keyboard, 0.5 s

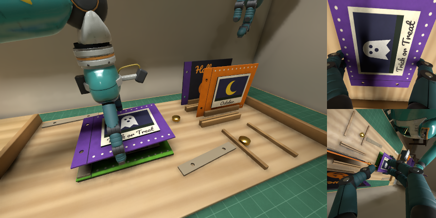R 187 -17 375, -41 70 -58, -41 -71 -57, 26, tips 0 -22 145, 12 21 147, -12 21 146. L -105 196 242, 5 100 3, 34 1 -94, 126, tips 0 85 139, 12 -84 140, -12 -84 140. Base. Head -19 30. Camera 245, 0 50 87, 100 0 0

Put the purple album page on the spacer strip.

R> x1 L> f5
